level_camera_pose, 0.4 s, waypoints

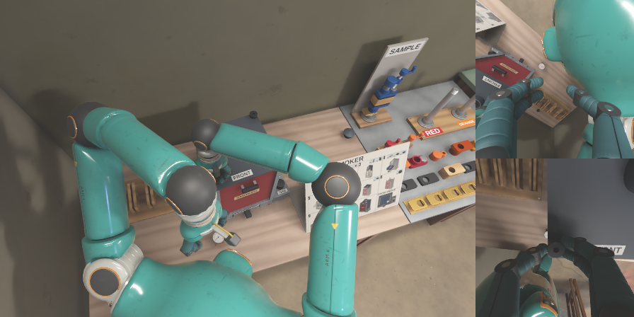R -67 759 372, 0 100 0, 90 0 44, 20, tips 0 -19 146, 12 18 146, -12 19 146. L -64 606 166, 0 100 0, -61 0 -80, 35, tips 0 27 146, 12 -25 147, -12 -25 147. Base. Camera 1109, 1 86 51, 100 -1 0
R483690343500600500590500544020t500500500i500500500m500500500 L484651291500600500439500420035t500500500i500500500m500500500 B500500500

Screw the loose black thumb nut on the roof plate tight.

R483690343500600500600500502021t500499500i500501500m500501500 L484651291500600500439500420036
